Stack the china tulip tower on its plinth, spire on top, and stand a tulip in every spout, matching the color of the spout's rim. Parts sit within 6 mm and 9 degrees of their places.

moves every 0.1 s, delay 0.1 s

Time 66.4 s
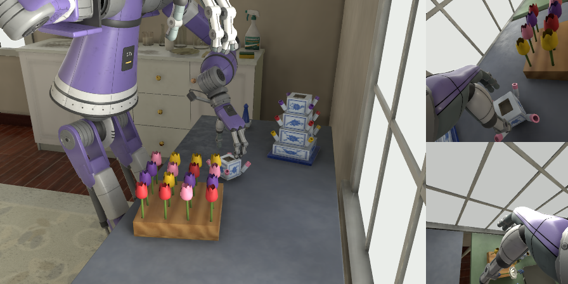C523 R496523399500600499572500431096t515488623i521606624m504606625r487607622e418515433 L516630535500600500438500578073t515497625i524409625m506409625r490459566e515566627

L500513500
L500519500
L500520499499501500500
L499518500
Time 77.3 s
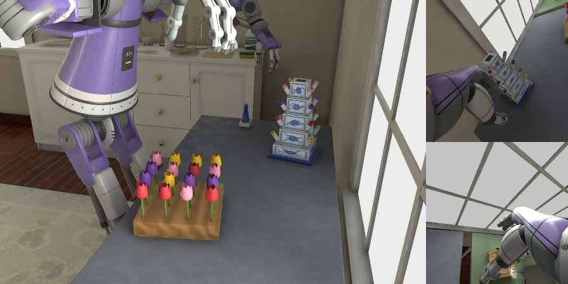C523 R496523399500600500572500431096t515488623i521606624m504606625r487607622e418515433 L553588621501600499443501582038t515480624i524427625m506427625r490460565e482505670

L481540530501516500500t500502500r500500501
L480540530501516500500
L480541531501516501500
L482540529501515501500
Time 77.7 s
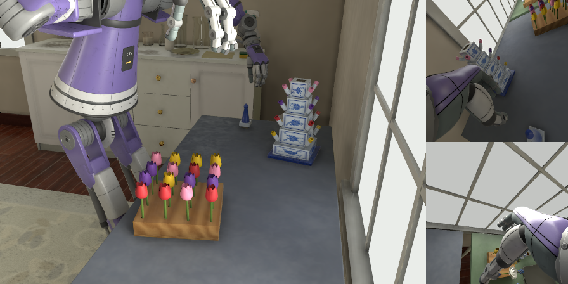C523 R496523399500600500572500431096t515488623i521606624m504606625r487607622e418515433 L545604634501600500463501593042t515481624i524425625m506424625r490460567e481512671

L486539524500512500500
L490534516500509500500
L494526509501505500500
L497516504
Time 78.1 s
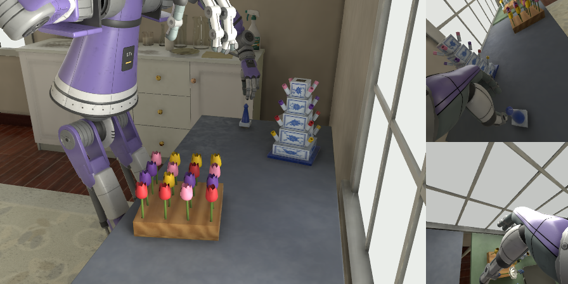C523 R496523399500600499572500431096t515488623i521606624m504606625r487607622e418515433 L539620643500600499478501597042t515482624i524425625m506424625r490460567e486519670

hold
L500501500
hold
hold
Le497503501
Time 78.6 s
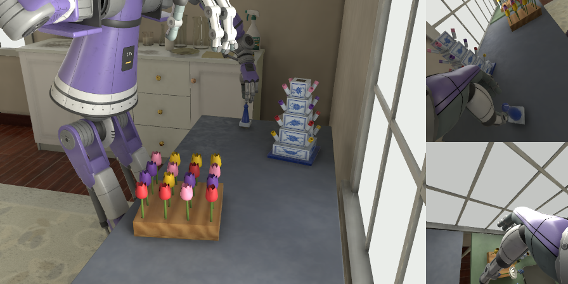C523 R496523399500600499572500431096t515488623i521606624m504606625r487607622e418515433 L539622643500600500478500598042t515482624i524425625m506424625r490460567e488520669

Le494506502
Le490510503
Le489511503
Le488514503
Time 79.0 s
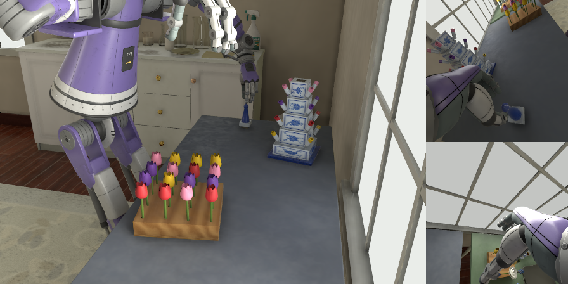C523 R496523399500600499572499431096t515488623i521606624m504606625r487607622e418515433 L539622643500600500478500598042t515482624i524425625m506424625r490460567e486522670

Le486515503
Le487515502
Re501502500 Le487517500
Le486518500
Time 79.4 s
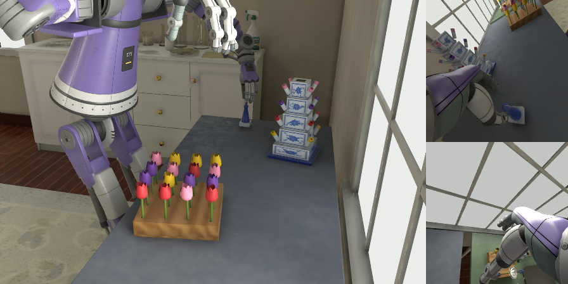C523 R496523399500600500572500431096t515488623i521606624m504606625r487607622e418515433 L539622643500600500478500598042t515482624i524425625m506424625r490460567e480528671

Re499496500 Le486520498
L499501500e487524497
Le486522496
L499503500e488525494
